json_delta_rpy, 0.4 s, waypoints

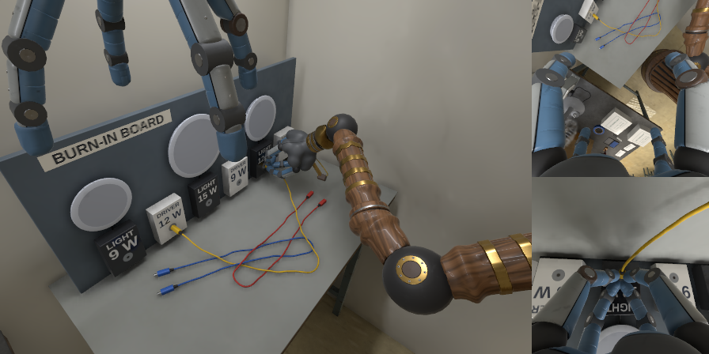R 910 -175 66, 71 19 -67, 27 81 52, 5, tips 0 -15 177, 16 5 178, 0 10 175, -10 -2 175. L 618 279 501, 0 0 -100, 0 -100 0, 195, tips 0 110 179, 110 0 179, 0 -110 179, -110 0 179. Camera 347 397 616, 57 -55 -60, -68 -73 2

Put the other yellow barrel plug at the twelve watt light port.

{"right": {"position": {"x": 2.2, "y": 1.1, "z": -0.1}, "rotation": {"roll": 0.0, "pitch": -0.3, "yaw": -0.1}, "grip": 0.15, "thumb": {"thumb_x": 0.0, "thumb_y": -9.3, "thumb_z": 1.8}, "index": {"index_x": 11.4, "index_y": -6.3, "index_z": 1.5}, "middle": {"middle_x": 0.0, "middle_y": 14.0, "middle_z": 4.0}, "ring": {"ring_x": -14.0, "ring_y": 2.0, "ring_z": 4.0}}, "left": {"position": {"x": 0.5, "y": 0.2, "z": -0.2}}}
